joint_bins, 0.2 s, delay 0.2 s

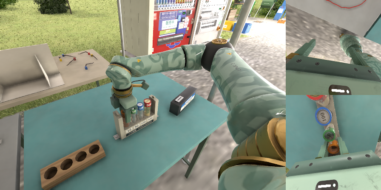R joints 109 55 -104 109 -118 97 -57, 486 -268 98, 0 1 -100, -99 15 0, 30. L joints 31 134 -14 112 164 -102 38, 338 460 323, 0 0 -100, 0 -100 0, 110. Torso joints 251. Base. Head -44 38. Camera 166 -60 499, 57 -55 -61, -69 -72 0

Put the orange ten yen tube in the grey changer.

128 128 128 128 128 128 128 138 128 128 128 128 128 128 128 255 128 128 128 128 128 128
